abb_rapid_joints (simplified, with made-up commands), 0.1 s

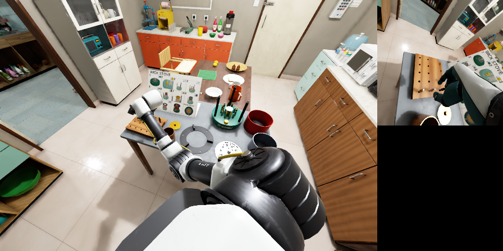R joints 33 -1 86 -4 -82 2, 601 -228 171, 0 -1 -100, 100 -5 0, 11, tips 15 29 124, 16 66 125, 6 43 74, -10 40 66, -21 39 60. Torso joints 413. Base. Head -41 49. Camera 55 -54 713, 49 -44 -76, -66 -75 0
MoveAbsJ [33.2,-1.4,86.3,-3.8,-82.3,2.3], v10, fine, tool0;
g_MoveTo 10.9;
Set_thumb [14.9,28.6,124.0];
Set_index [15.5,65.8,125.1];
Set_middle [5.8,43.1,74.0];
Set_ring [-10.0,40.0,65.9];
Set_little [-21.5,39.2,59.6];
Set_torso [413.3];
Set_base [0.0,0.0,0.0];
Set_head [-41.4,48.7];

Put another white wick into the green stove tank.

MoveAbsJ [31.2,-2.3,81.2,-3.5,-74.8,1.7], v300, fine, tool0;
Set_thumb [15.0,28.5,123.9];
Set_index [15.4,65.7,125.1];
Set_middle [5.7,43.2,74.2];
Set_ring [-10.0,40.0,65.1];
Set_little [-21.0,39.3,59.1];
Set_base [-0.1,-0.1,0.0];
